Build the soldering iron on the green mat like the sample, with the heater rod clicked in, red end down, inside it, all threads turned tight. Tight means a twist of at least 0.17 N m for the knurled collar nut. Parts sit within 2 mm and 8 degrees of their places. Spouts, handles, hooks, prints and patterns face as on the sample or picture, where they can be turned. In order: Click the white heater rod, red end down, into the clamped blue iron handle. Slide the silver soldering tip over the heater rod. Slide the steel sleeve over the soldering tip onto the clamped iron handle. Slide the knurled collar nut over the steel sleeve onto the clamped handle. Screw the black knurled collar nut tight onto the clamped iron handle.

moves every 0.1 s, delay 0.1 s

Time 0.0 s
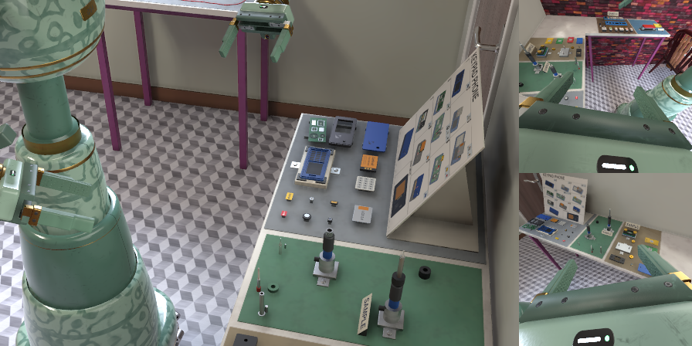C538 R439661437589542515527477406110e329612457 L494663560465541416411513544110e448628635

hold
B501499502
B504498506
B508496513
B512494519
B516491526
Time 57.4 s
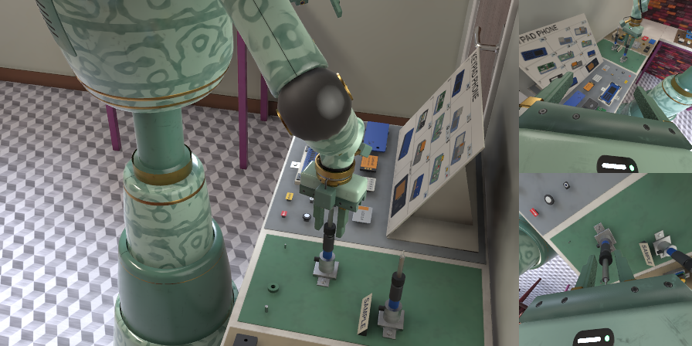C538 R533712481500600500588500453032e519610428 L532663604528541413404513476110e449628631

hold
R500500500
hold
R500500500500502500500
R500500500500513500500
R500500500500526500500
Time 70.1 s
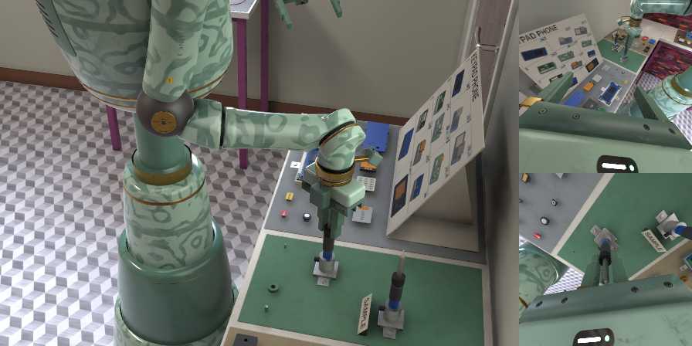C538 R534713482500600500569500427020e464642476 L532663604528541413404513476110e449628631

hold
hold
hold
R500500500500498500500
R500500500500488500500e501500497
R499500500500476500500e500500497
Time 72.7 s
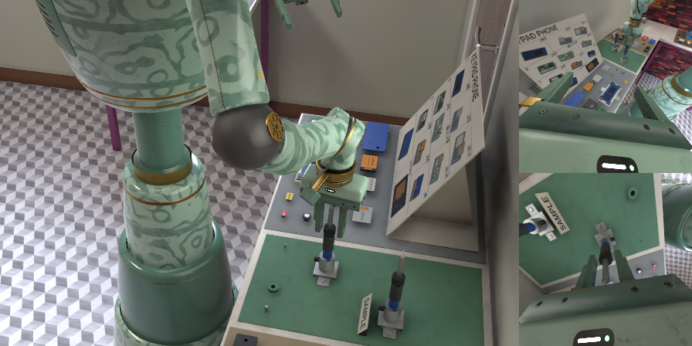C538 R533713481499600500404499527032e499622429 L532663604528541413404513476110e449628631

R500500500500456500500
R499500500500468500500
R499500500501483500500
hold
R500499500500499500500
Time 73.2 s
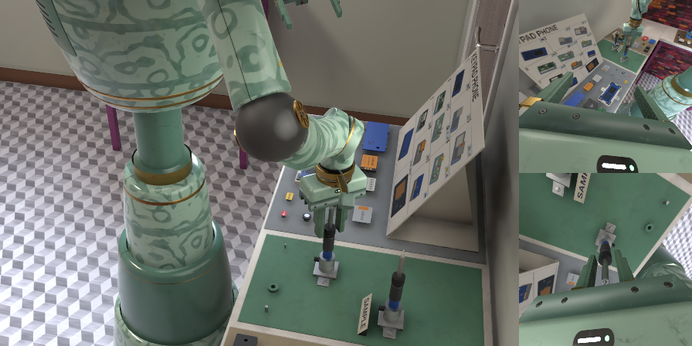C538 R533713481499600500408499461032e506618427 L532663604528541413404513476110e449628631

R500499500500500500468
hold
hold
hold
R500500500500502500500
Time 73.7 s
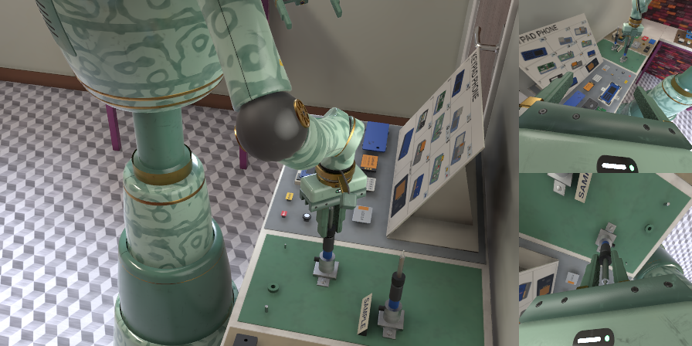C538 R533713481499600500409500459021e506618427 L532663604528541413404513476110e449628631

R500500500500512500500e494504501
R500500500500524500500
R500500500500538500500
R500500500500548500500
R500500500500552500500
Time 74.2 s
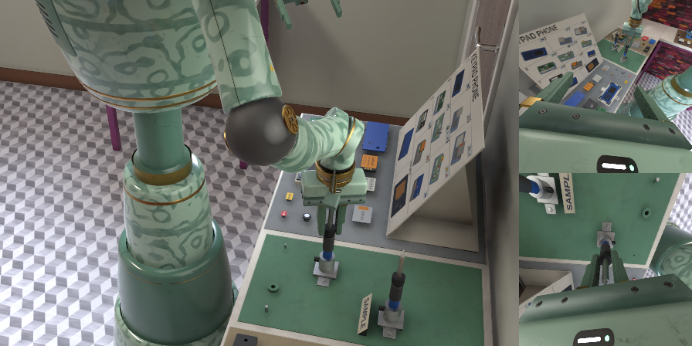C538 R533713481499600500400499491021e502620428 L532663604528541413404513476110e449628631

R500500500500553500500e478512507
R500500500500553500500
R500500500500552500500
R500500500500553500500
R500500500500554500500
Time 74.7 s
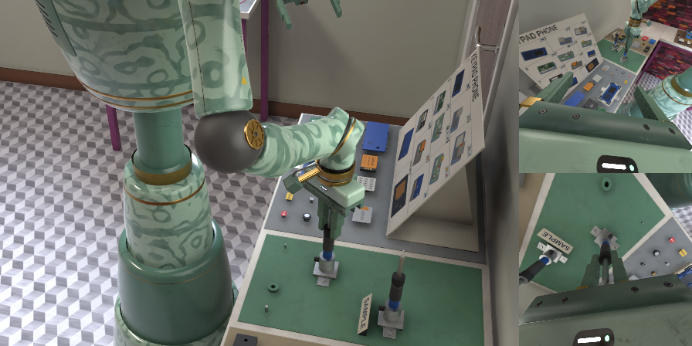C538 R533713481499600500444500583021e492626432 L532663604528541413404513476110e449628631

R500500500500553500500
R500500500501553500500
R500500500500553500500e474515524
R500500500500551500500
R500500500500543499500
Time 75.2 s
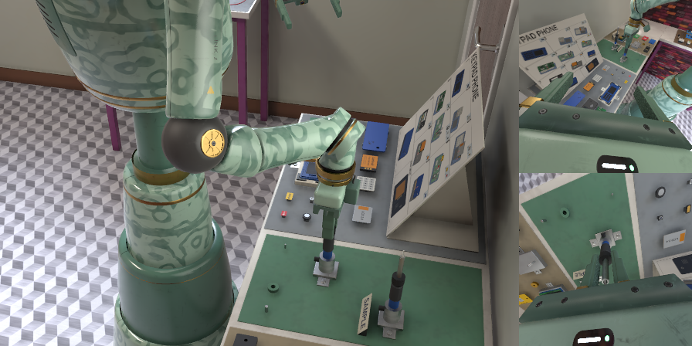C538 R533713481499600500537500593021e479633441 L532663604528541413404513476110e449628631

R500500500500533499500
R500500500500517500500
R500500500500506500500
hold
hold
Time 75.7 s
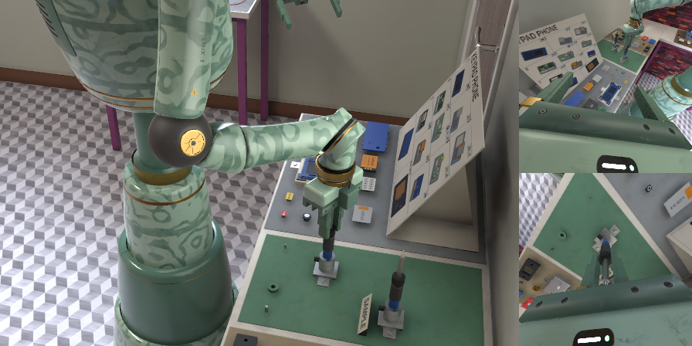C538 R533713482499600500570501571021e473637449 L532663604528541413404513476110e449628631

R500500500500511500500
R500500500500522500500
R500500500500526499500
R500500500500525499500
R500500500500517500500
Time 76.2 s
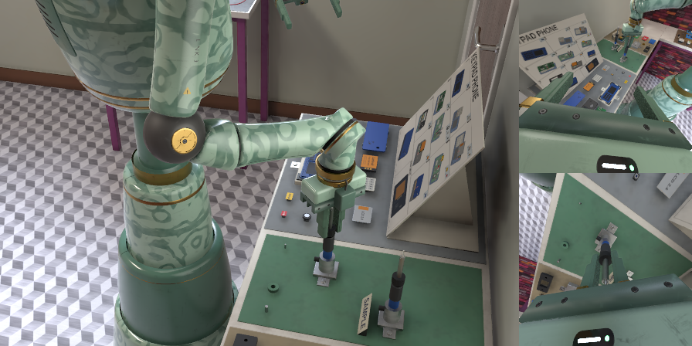C538 R534713482499600500587501549021e470638454 L532663604528541413404513476110e449628631

hold
hold
R500500500500502500525
hold
hold
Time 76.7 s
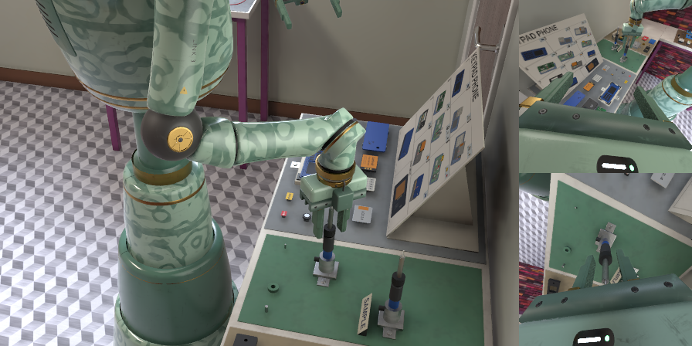C538 R534713482499600500592501540045e469639457 L532663604528541413404513476110e449628631

hold
R500499500
R500493499
R500485500
R499472500
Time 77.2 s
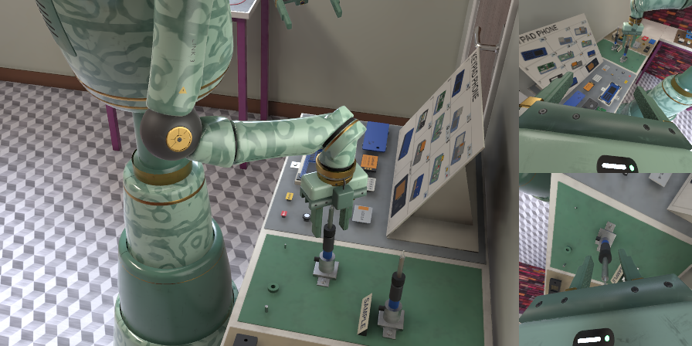C538 R534711481499600500592501539045e469639457 L532663604528541413404513476110e449628631

R499461500e494498498
R500453500
R500451500
R500457500
R500464500
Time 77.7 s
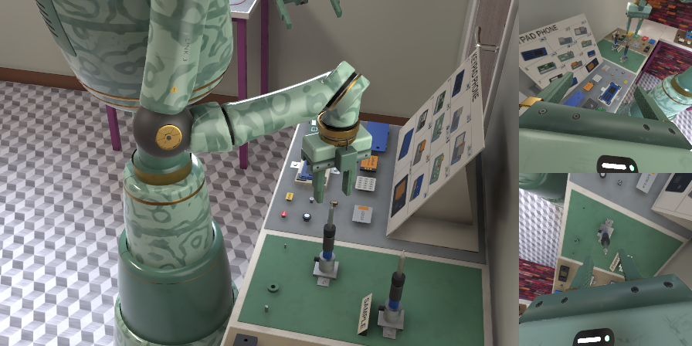C538 R534691482500600500592500539045e466639458 L532663604528541413404513476110e449628631

R500475500
R500485499
R500493499500500500500
R500498500
hold
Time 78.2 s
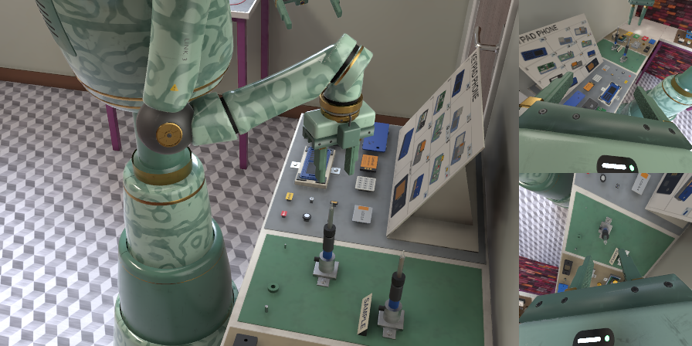C538 R534679481500600500592500539045e466640462 L532663604528541413404513476110e449628631

hold
hold
hold
hold
hold
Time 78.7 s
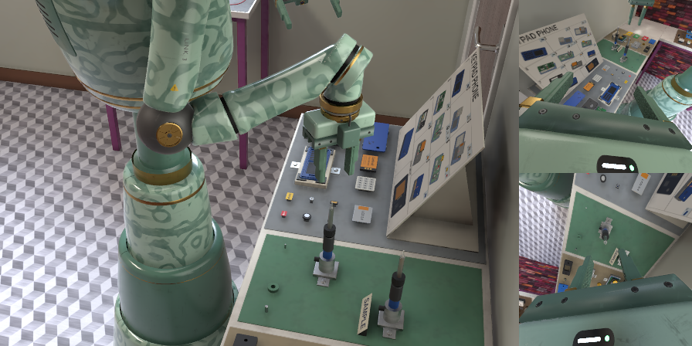C538 R534679482500600500592500539045e466640462 L532663604528541413404513476110e449628631

hold
hold
hold
hold
hold
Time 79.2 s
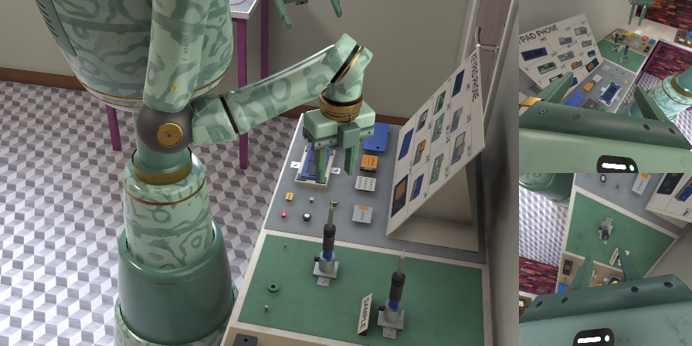C538 R534679481500600500592500539045e466640462 L532663604528541413404513476110e449628631

done
